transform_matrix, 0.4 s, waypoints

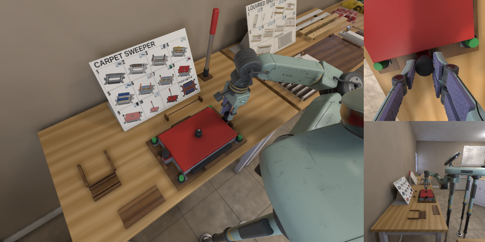R 500 44 94, 1 0 -100, 100 9 1, 26. Base. Camera 108 360 694, 55 -17 -82, -26 -96 2
matrix: -0.092 0.996 0.008 0.500 0.996 0.091 0.004 0.044 0.004 0.008 -1.000 0.094; gripper: 0.026
base: 0.000 0.000 0.000

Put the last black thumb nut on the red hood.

matrix: -0.091 0.996 0.008 0.500 0.996 0.091 0.005 0.044 0.004 0.008 -1.000 0.090; gripper: 0.020
